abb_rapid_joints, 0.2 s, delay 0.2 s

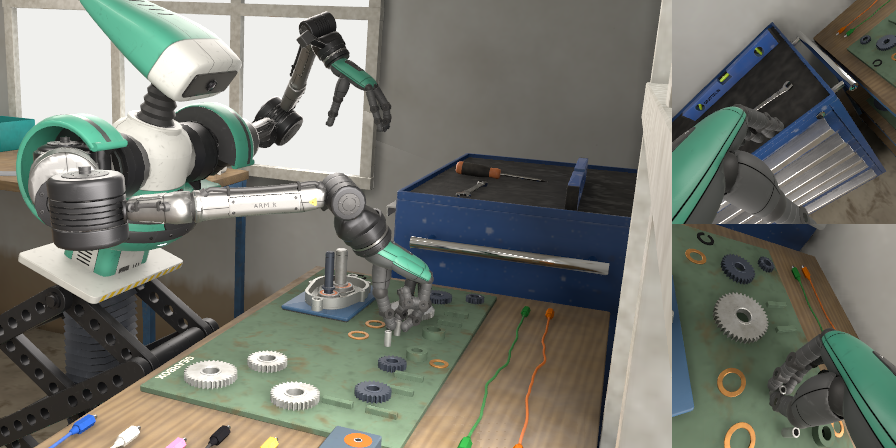R joints 109 48 -87 86 96 -57 -9, 651 -158 32, 0 0 -100, 70 71 0, 1, tips 15 39 124, 24 52 126, 6 57 125, -9 40 65, -21 39 59. L joints 56 93 16 125 103 -102 37, 379 330 266, 0 0 -100, -100 0 0, 96, tips 15 12 123, 21 -106 124, 4 -106 125, -13 -107 122, -28 -104 102. Torso joints 119. Base. Camera 963 -1169 422, -37 90 -23, 92 39 5
T_ROB_R: MoveAbsJ [108.7,48.4,-87.2,85.9,96.4,-57.1,-9.2], vmax, fine, tool0;
T_ROB_R: g_MoveTo 0.7;
T_ROB_R: Set_thumb [15.1,38.6,124.1];
T_ROB_R: Set_index [24.1,52.0,125.7];
T_ROB_R: Set_middle [6.0,56.7,124.7];
T_ROB_R: Set_ring [-9.5,40.1,65.4];
T_ROB_R: Set_little [-21.3,38.8,58.9];
T_ROB_L: MoveAbsJ [55.9,93.1,15.9,124.9,102.7,-102.3,36.7], vmax, fine, tool0;
T_ROB_L: g_MoveTo 96.0;
T_ROB_L: Set_thumb [15.0,12.0,123.1];
T_ROB_L: Set_index [21.1,-105.7,124.2];
T_ROB_L: Set_middle [4.0,-106.2,125.3];
T_ROB_L: Set_ring [-12.5,-106.9,121.5];
T_ROB_L: Set_little [-28.1,-104.4,102.2];
Set_torso [119.2];
Set_base [0.0,0.0,0.0];

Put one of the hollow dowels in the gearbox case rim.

T_ROB_R: MoveAbsJ [109.0,48.4,-87.1,85.8,96.6,-57.4,-9.2], vmax, fine, tool0;
T_ROB_R: g_MoveTo 0.0;
T_ROB_R: Set_thumb [16.1,45.0,122.0];
T_ROB_R: Set_index [23.0,50.3,124.4];
T_ROB_R: Set_middle [6.0,53.1,123.6];
T_ROB_R: Set_ring [-9.4,40.1,61.0];
T_ROB_R: Set_little [-20.1,39.8,55.0];
Set_base [0.0,0.1,0.0];
